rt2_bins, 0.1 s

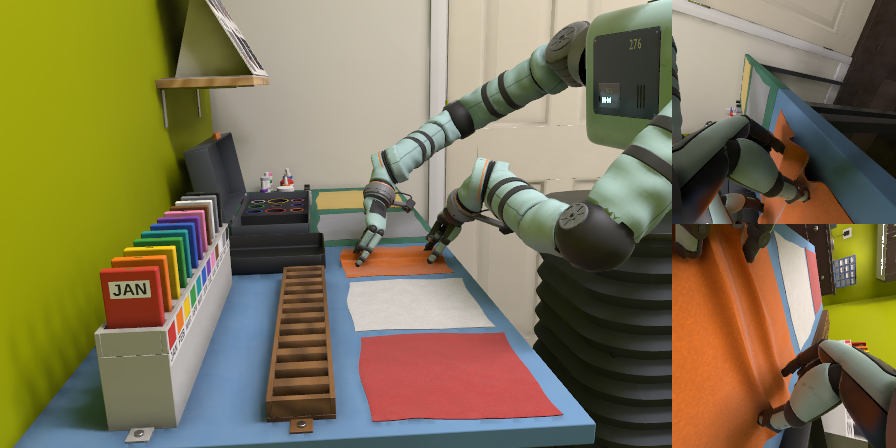R 506 -148 12, 50 0 -87, 0 100 1, 30, tips 11 11 105, 12 71 107, 6 37 56. L 365 -142 12, 51 -2 -86, 1 100 -1, 27, tips 10 -12 107, 12 -67 108, 5 -36 56. Base. Camera 596 887 345, -4 -97 -25, -100 5 -3

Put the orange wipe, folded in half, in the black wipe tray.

0 128 128 128 128 128 128 221 128 129 127 128 127 127 128 128 128 128 128 128 128 128 128 219 128 126 128 128 128 128 128 128 128 128 128 128
